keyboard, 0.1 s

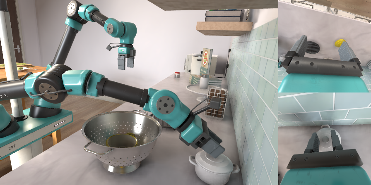R 230 279 450, 80 56 -22, -26 0 -97, 36. L -65 138 996, 0 100 0, 39 0 92, 94. Camera 377, 1 28 96, 100 -5 0

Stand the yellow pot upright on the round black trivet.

R> a13 r13 w3 i2 e1 j1
